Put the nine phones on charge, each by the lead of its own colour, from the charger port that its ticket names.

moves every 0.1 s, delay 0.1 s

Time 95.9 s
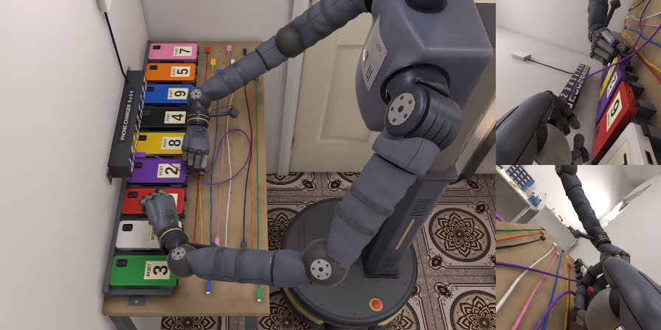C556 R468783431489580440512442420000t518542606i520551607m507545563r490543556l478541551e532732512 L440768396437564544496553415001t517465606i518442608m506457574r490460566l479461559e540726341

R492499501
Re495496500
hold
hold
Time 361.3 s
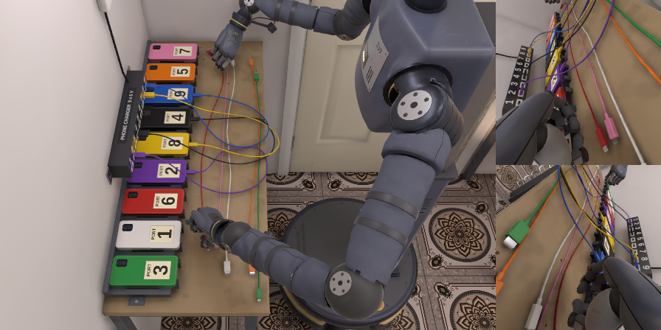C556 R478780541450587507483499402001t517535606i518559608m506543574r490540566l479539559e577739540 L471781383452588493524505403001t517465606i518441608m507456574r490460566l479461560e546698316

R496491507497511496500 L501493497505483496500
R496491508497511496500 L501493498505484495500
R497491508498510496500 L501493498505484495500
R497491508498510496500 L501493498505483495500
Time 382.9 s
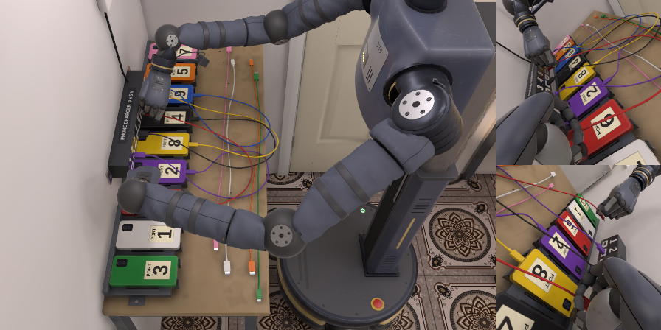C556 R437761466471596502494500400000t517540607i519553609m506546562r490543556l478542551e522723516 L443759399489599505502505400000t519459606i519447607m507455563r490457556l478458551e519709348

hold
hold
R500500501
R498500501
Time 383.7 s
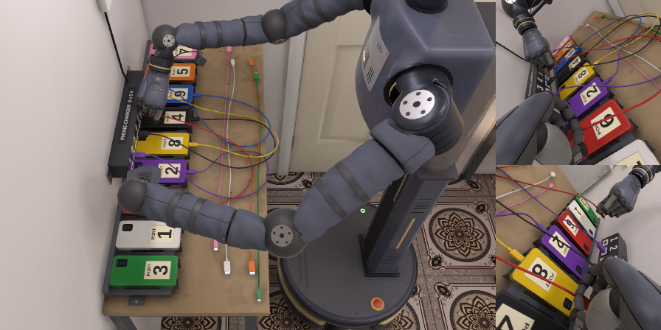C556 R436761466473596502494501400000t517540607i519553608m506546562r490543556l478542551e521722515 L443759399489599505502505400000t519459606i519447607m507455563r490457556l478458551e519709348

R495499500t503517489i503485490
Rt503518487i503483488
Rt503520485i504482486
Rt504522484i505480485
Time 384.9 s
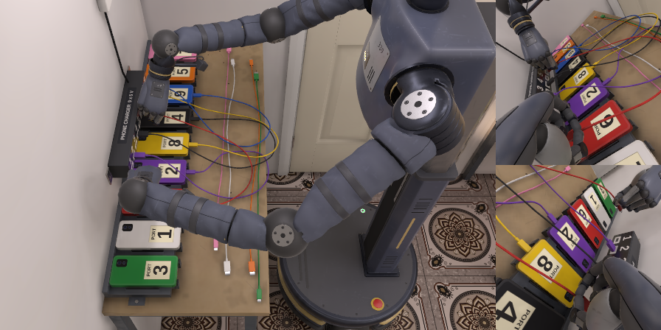C556 R436760466468591525495525403000t517541607i519552608m506546562r490543556l478542551e519720513 L443758399489599505502505400000t519459606i519447607m507455563r490457556l478458551e519709348

R491499501507499502500
R490499502499500501500
R490498502492500501500
R490499503487500501500
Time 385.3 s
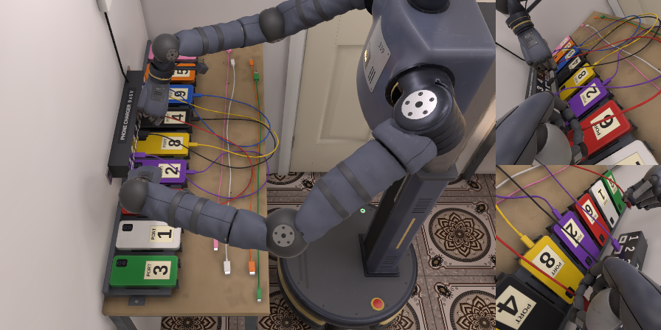C556 R436760466467589530494529405000t517541607i519552608m506546562r490543556l478542551e517718512 L444758399489599505501505400000t519459606i519447607m507455563r490457556l478458551e519709348

R490500504484500501500
R489500504484500501500
R488500504486500501500
R486500504490501500500
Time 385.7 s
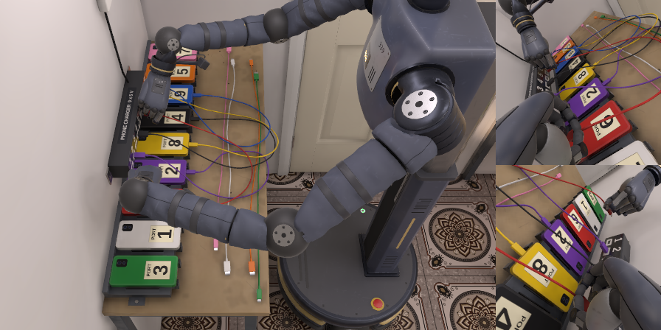C556 R436760466466594509495508400000t518541607i519552608m506546562r490543556l478542551e521722515 L444758399489599505501505400000t519459606i519447607m507455563r490457556l478458551e519709348

R484501503494501500500
R482500502
R481498503
hold
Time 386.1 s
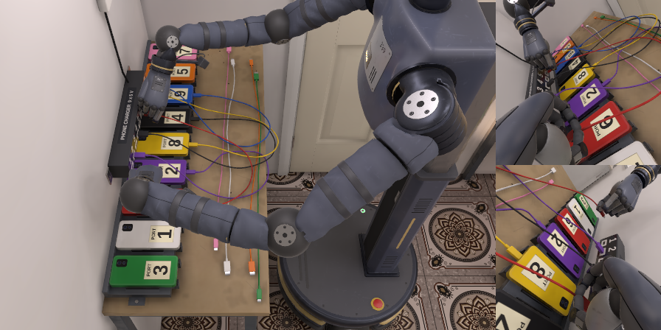C556 R436761466467594502494501400000t518541606i519552608m506546562r490543556l478542551e522723515 L444758399489599505501505400000t519459606i519447607m507455563r490457556l478458551e519709348

Ri504481486
hold
hold
R485499502
R488499502
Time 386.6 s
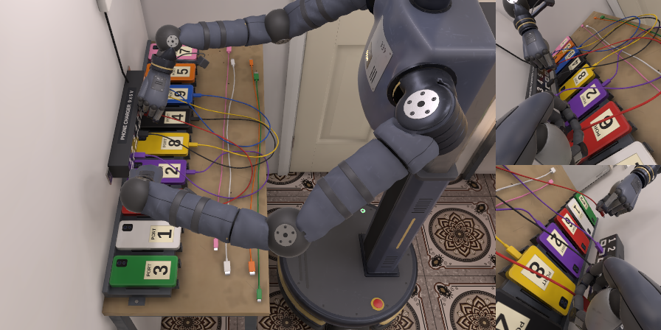C556 R436760466467594502494501400000t518541606i520552607m506546562r490543556l478542551e522722515 L444758399489599505501505400000t519459606i519447607m507455563r490457556l478458551e519709348

R491500502502500501500
R494500502504500501500
R493499501508500500500
R493499501510500500500
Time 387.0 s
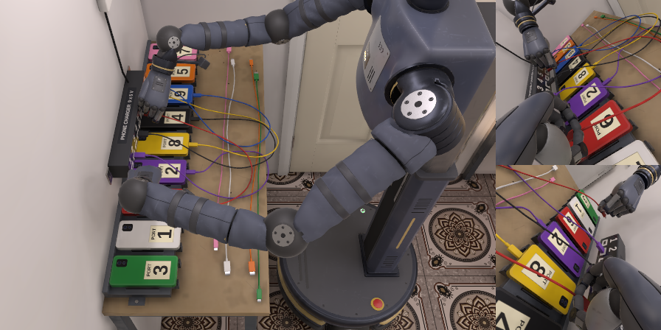C556 R436760466465594505494503400000t518541606i519552608m506546562r490543556l478542551e522723516 L443759399489599505502505400000t519459606i519447607m507455563r490457556l478458551e519709348

R493498501501500500500
R492499502489500500500 L498501500
R492501504483500500500
R492500504484500501500
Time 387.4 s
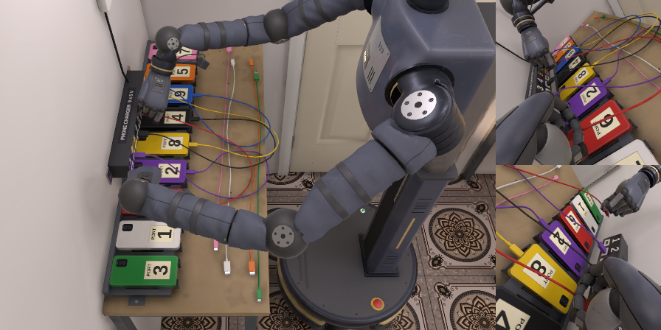C556 R436760466466594506494504400000t518541606i519552608m506546562r490543556l478542551e522723516 L443758399489599505502505400000t519459606i519447607m507455563r490457556l478458551e519709348

R492500503494500501500
R490500501504501500500
R488498500508501500500
R485497501507500501500
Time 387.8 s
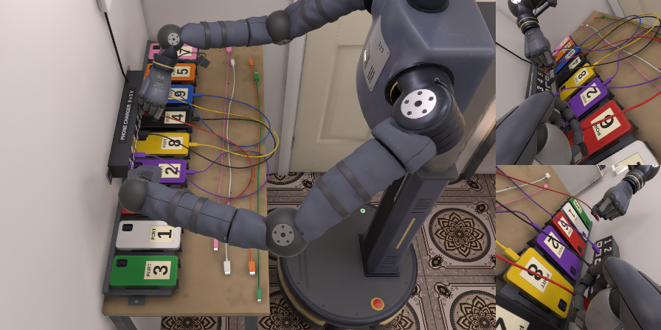C556 R436761466466594496494494400000t518541606i519552608m506546562r490543556l478542551e523724517 L443758399489599505501505400000t519459606i519447607m507455563r490457556l478458551e519709348

R482498502
R480498503
R479498503
hold
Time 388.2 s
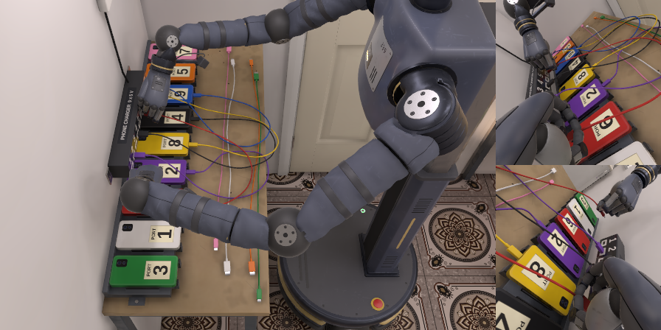C556 R436761466467594502495500400000t518541606i520552607m506546563r490543556l478542551e521722515 L444758399489599505501505400000t519459606i519447607m507455563r490457556l478458551e519709348

hold
hold
hold
R482496502
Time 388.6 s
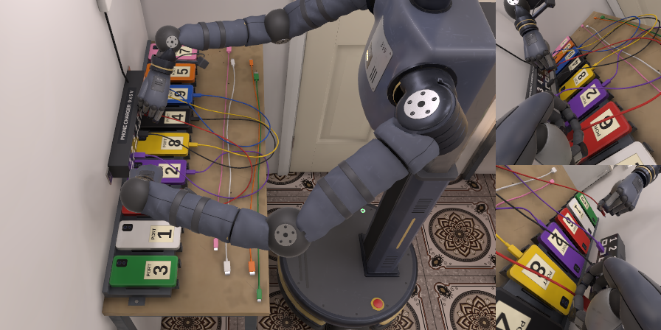C556 R436761466467594502495501400000t519541606i520552607m506546563r490543556l478542551e521722515 L444758399489599505501505400000t519459606i519447607m507455563r490457556l478458551e519709348

R484496502
R487497502
R491497502
R494497502
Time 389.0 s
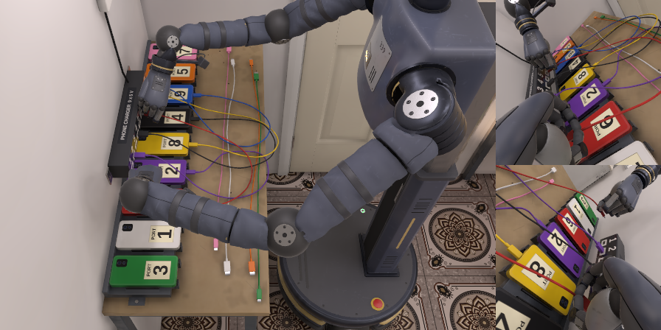C556 R436761466466594502495500400000t518541606i520552607m506546563r490543556l478542551e522723516 L444758399489599505502505400000t519459606i519447607m507455563r490457556l478458551e519709348

R498498502
R500499501500500499500
R502501501500500497500
R502501500500499496500i504481485
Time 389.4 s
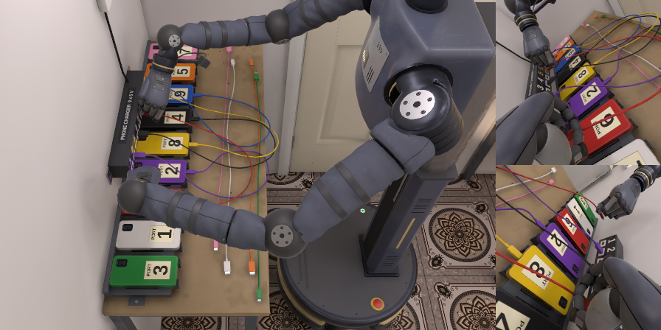C556 R436760466466594502494500400000t518541607i519552608m506546563r490543556l478542551e523724517 L443759399489599505502505400000t519459606i519447607m507455563r490457556l478458551e519709348

R501501499500499496500
R501500498500499497500t502518487i503484488r500500499
R501499499t502514491i503488492m500500499l500500499
Rt501511494i502490494
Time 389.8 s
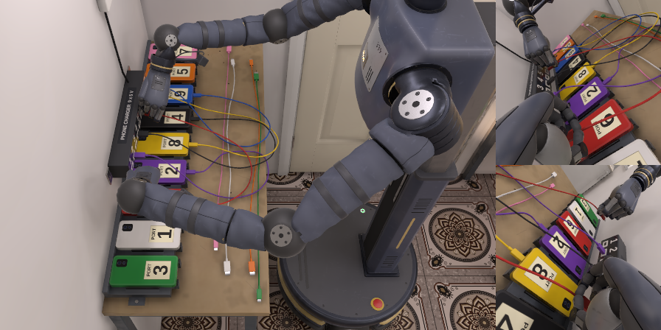C556 R437761466471596502496501400000t518541607i519552608m506546563r490543556l478542551e522722516 L443759399489599505502505400000t519459606i519447607m507455563r490457556l478458551e519709348

Rt501511493
Rl500500501
Rm500500501
R500501499500500499500
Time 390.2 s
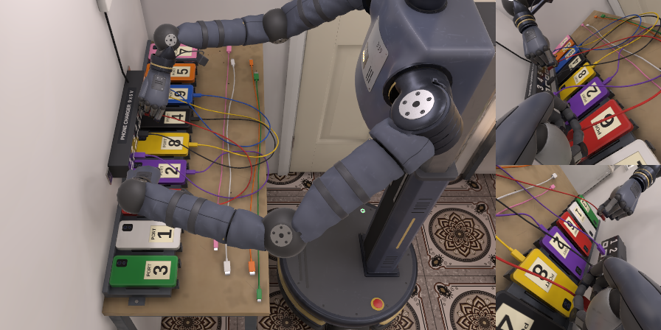C556 R437761466471596502496501400000t518541607i519553609m506546562r490543555l478542550e522722516 L443759399489599505502505400000t519459606i519447607m507455563r490457556l478458551e519709348

R499501498l501500500
R497501498500499499500
R495500499
R495500500
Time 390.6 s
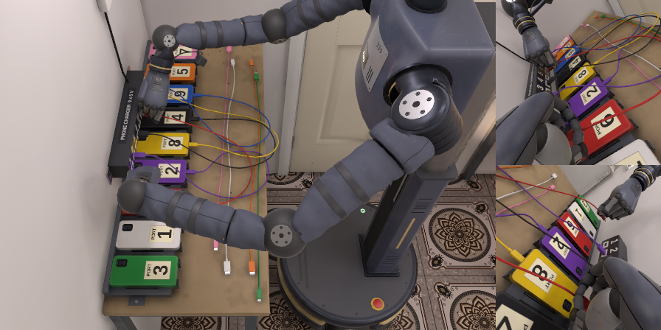C556 R437761466472596502496501400000t518541607i519553609m506546562r490543555l478542550e521722515 L443759399489599505502505400000t519459606i519447607m507455563r490457556l478458551e519709348

R495499500t502514491i503488492r500500501
R495499501t502516489i503486490
Rt503518488i504484489
Rt503519486i504483487
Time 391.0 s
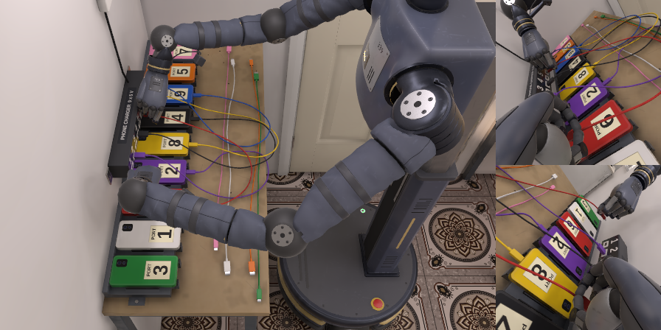C556 R436761466473596502497501400000t518541607i519552608m506546562r490543556l478542550e520721514 L443759399489599505501505400000t519459606i519447607m507455563r490457556l478458551e519709348

Rt503521484i504481485
Rt504522483i505481484
R495499501500500502500t503522484
R495498502500500504500
R493497502500500505500
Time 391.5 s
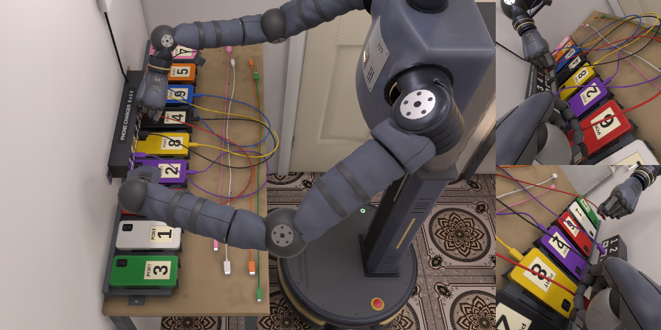C556 R436761466471596501497501400000t518541607i519552608m506546562r490543556l478542550e520721515 L443759399489599505502505400000t519459606i519447607m507455563r490457556l478458551e519709348

R491498502500500504500
R488499503500501503500
R487499502
R486498502
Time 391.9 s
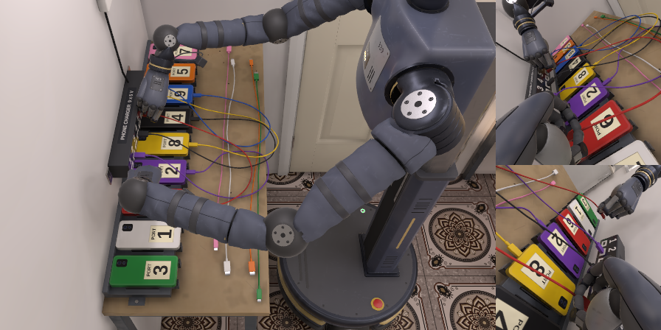C556 R435761466467594502497501400000t518541607i519552608m506546562r490543556l478542550e521722515 L443758399489599505502505400000t519459606i519447607m507455563r490457556l478458551e519709348

R487498502
R489500502i504481486
hold
hold
